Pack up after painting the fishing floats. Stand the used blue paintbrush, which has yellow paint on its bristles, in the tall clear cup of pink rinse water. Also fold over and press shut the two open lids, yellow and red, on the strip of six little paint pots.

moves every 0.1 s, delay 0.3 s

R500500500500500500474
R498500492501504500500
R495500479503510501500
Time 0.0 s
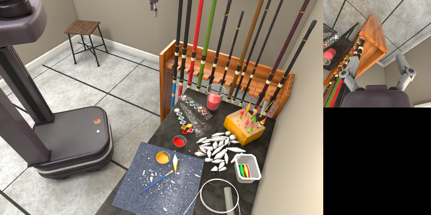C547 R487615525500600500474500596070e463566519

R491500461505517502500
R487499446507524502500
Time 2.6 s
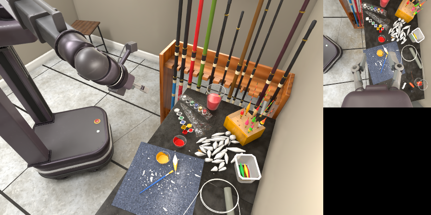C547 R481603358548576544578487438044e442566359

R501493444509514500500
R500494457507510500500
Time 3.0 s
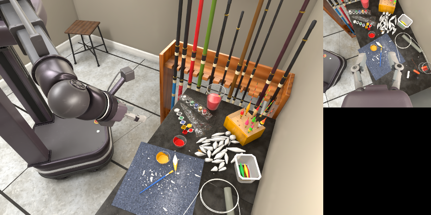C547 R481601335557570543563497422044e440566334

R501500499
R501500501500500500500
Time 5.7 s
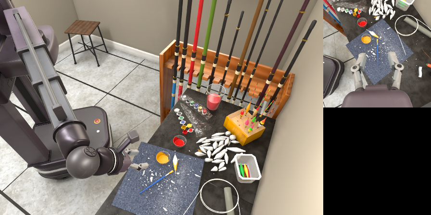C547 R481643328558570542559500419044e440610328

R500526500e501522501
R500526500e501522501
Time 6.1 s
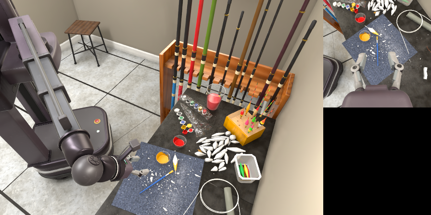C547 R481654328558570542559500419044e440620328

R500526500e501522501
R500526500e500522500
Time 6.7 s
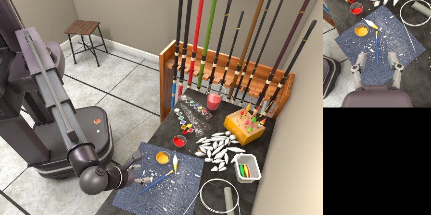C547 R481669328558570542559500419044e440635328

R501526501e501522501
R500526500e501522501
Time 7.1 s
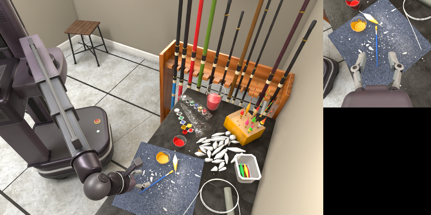C547 R481678328558570542559500419044e440645328

R500525500e500522500
R500523500e500522500
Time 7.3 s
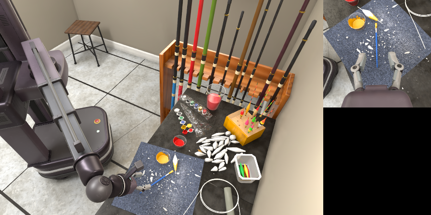C547 R481683328558570542559500419044e440650328

R500520500e499522499
R500516500e499518499
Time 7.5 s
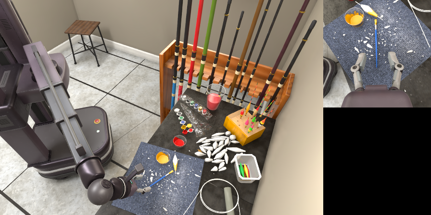C547 R482688328558570542559500419044e440655328

R500511500e500512500
R500506500e500506500
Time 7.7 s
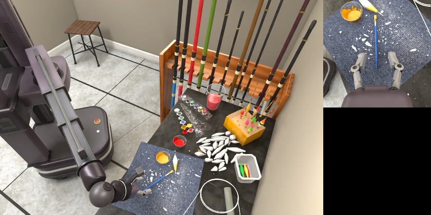C547 R481692328559569543559500419044e439660328

R500503500e500503500
hold
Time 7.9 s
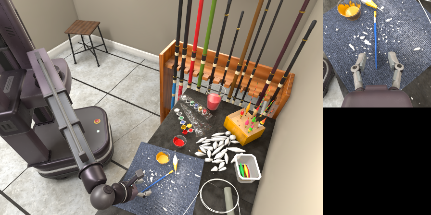C547 R481696328559568543559500419044e439663328

hold
R500500500500500500470
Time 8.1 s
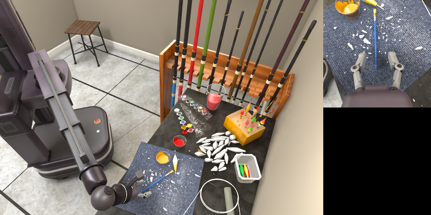C547 R481697328559568543559500419044e439663328

R499501500
R497502500499500502500
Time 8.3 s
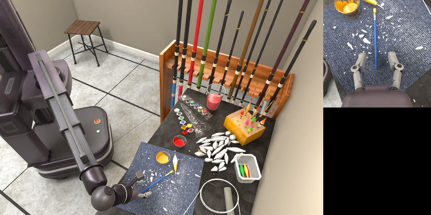C547 R481697328559568543559500419044e439663328

R496503501498500503500
R496503501498500502500
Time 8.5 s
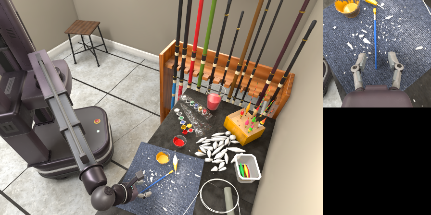C547 R481697328559568543559500419032e439664328

R497505500498500503500
R499506500497500504500
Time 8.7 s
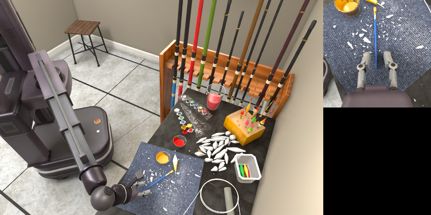C547 R481697328558570542559500419015e439663328

R501507500497500504500
R501506500497500504500
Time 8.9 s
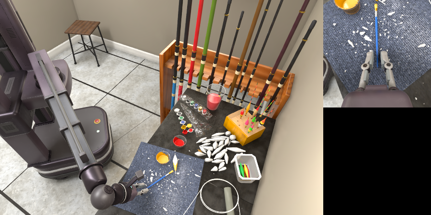C547 R480698328556572541559500419014e439663329

R500505500497500504500
R500503501498500503500
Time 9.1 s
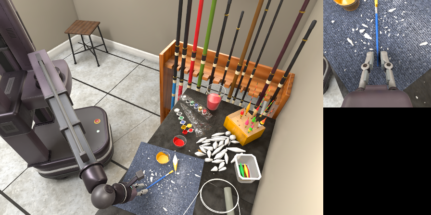C547 R480699328555574539559500419014e440663330

R500503500498500503500
R501504500498500503500
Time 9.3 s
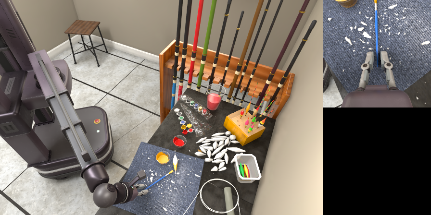C547 R480701328552577537559500419014e441663330

R500500500501500499500
hold
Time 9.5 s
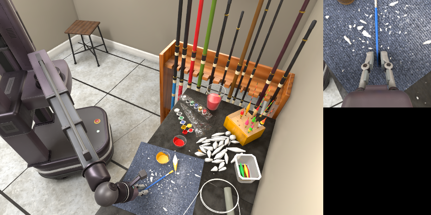C547 R480701328551578537559500419014e442663331

hold
hold
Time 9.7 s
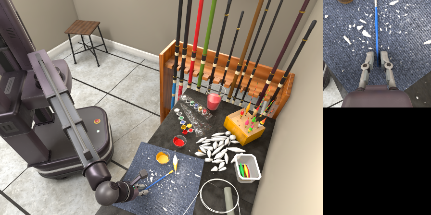C547 R480701328550579536559500419014e441663331

hold
hold
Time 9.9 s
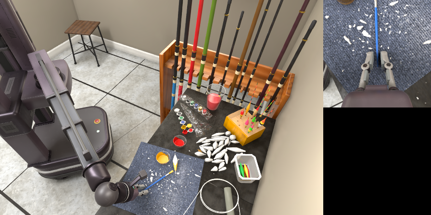C547 R480701328551577537559500419014e441663331

R500500500500500500493
R500500500500500500493
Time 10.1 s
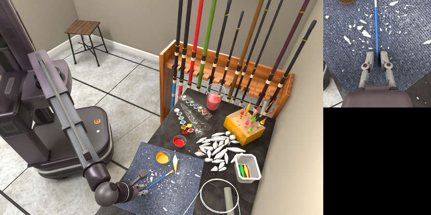C547 R480701328551577537559500419014e441663331

R500499500500500500494
R500499500500500500495
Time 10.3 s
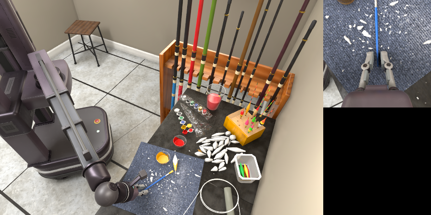C547 R480701328551577537559500419013e441663331

hold
hold
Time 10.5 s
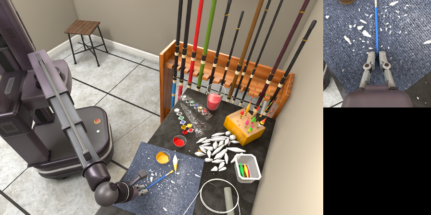C547 R480701328551577537559500419003e441663331

hold
hold
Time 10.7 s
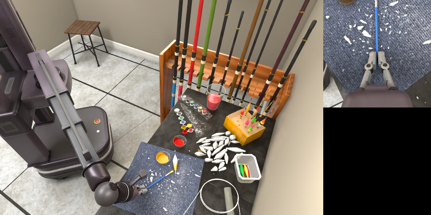C547 R480701328551577537559500419002e441663331

R501499500
R501496500e500496500
R500491500e500491500
R500485500e499486500
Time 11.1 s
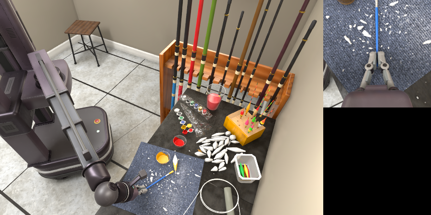C547 R480701328551577537559500419002e441663331

R500481500e499481500
R500477500e499479500
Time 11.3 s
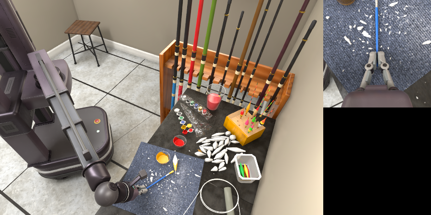C547 R480700328551577537559500419002e441661331

R500473500e498478499
R500471500e497478499
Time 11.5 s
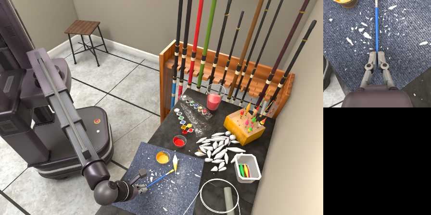C547 R480695328551577537559500419002e441657331

R500472500e498478499
R500474500e499478500
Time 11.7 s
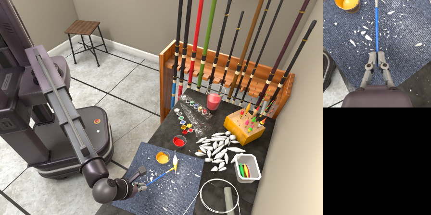C547 R480691328552577537559500419002e441652330

R500473500e499478500
R500473500e499478500
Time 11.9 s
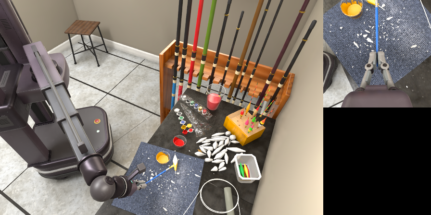C547 R480686328552576538559500419002e441647330

R500473500e499478500
R500474500e500478500
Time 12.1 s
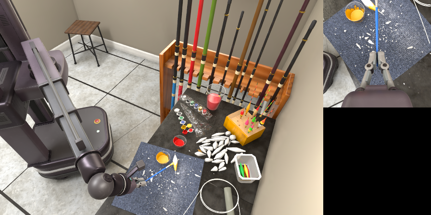C547 R480681328552576538559500419002e441642330

R500474500e500478500
R500474501e500478500
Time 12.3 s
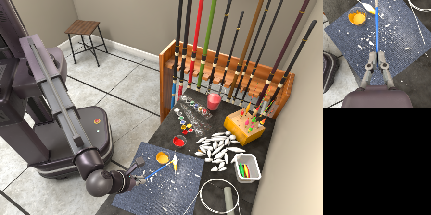C547 R480676328553576538559500419002e441637330

R500473501e499478500
R500473500e499478500
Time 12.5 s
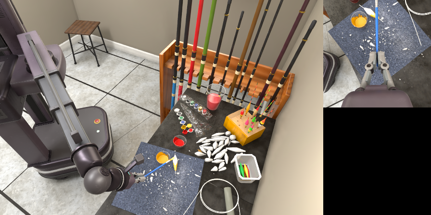C547 R480671328552576538559500419002e441632330

R500473500e499478499
R501474500e500478500
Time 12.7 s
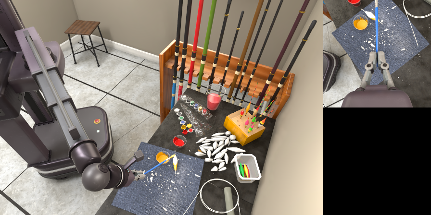C547 R480666328552576538559500419002e441627330

R501473500e500478499
R500474500e500478500
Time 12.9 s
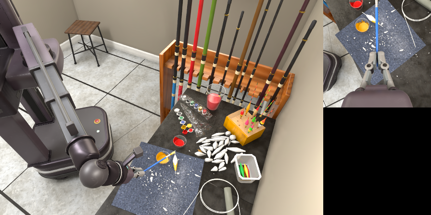C547 R480661328553576538559500419002e440622330

R500473500e499478500
R500474500e499478500
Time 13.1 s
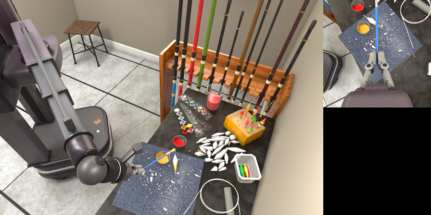C547 R480654328552576538559500419002e441617330

R500476500e500478500
R500479500e501478501
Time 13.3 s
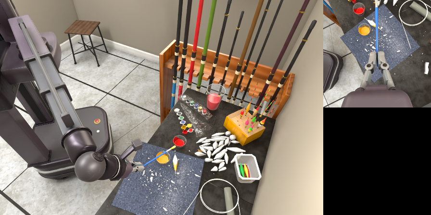C547 R480651328552576538559500419002e441612330

R500484500e501482501
R500490500e500490500
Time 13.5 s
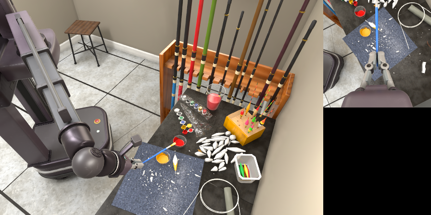C547 R480646328552576538559500419002e441607330

hold
hold
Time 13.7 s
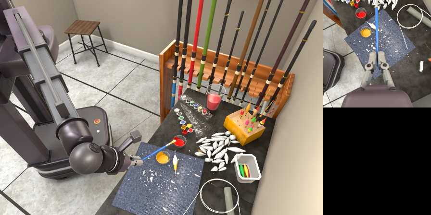C547 R480641328551577537559500419002e441603331

hold
hold
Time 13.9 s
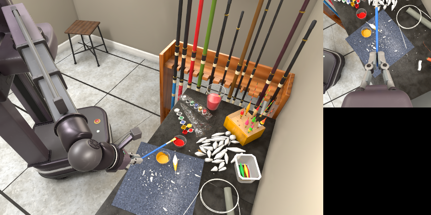C547 R480640328551578537559500419002e441602331

R507501511495496499500
R515504523489491497500
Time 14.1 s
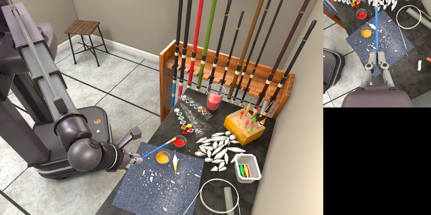C547 R480640328551577537559500419002e441602331

R524506537483486496500
R529507546478482495500
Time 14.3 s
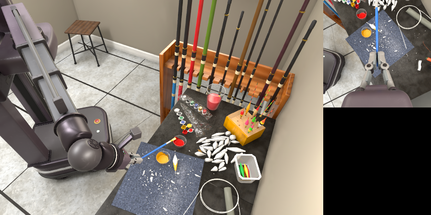C547 R482640331551579535562495422002e442602332

R532507550476480495500
R533505550476479495500
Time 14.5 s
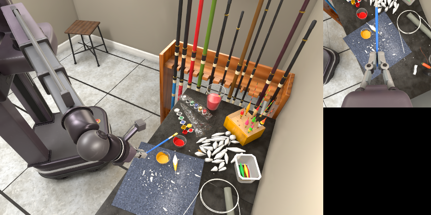C547 R485642337550581532568486428002e446602341

R534504549476478495500
R535502549476477495500
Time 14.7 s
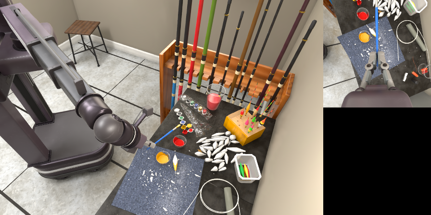C547 R492643348549584524577472443002e452602355

R535501549477477495500
R536499548477477496500
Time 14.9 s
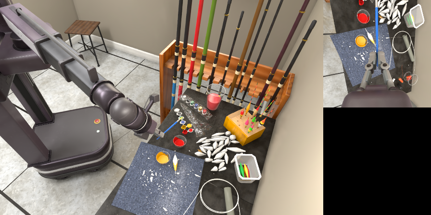C547 R502644362549586515585458468002e458602368

R536498547477477496500
R537497547477477495500
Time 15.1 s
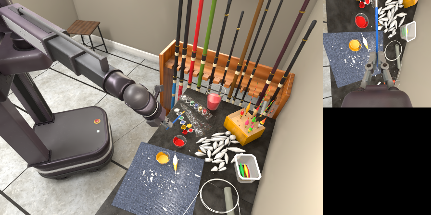C547 R507644370549586510587452486002e464602380

R537496547478477495500
R537495547479477495500
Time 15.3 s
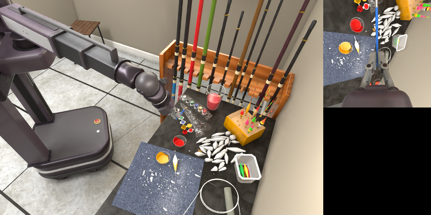C547 R515644380551586504586449510002e470602392

R537494547479477496500
R537493547479478496500
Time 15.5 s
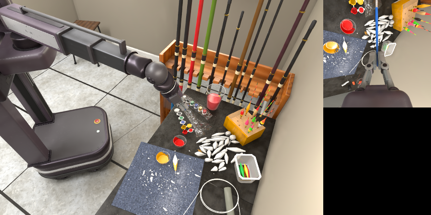C547 R523643391554584498580450533002e476602404

R537492547479479495500
R537492547480479495500
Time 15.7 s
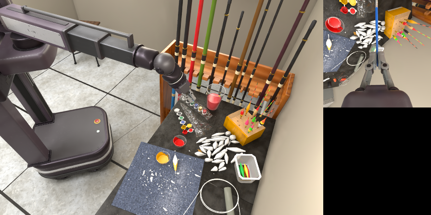C547 R531642401557582495571454554002e481602414

R537492547480480495500
R537491547480480494500
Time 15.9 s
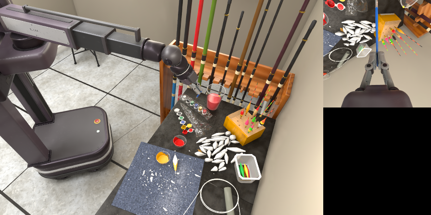C547 R539640411561579491559462571002e487602425

R536490548480481494500
R535489546481482495500
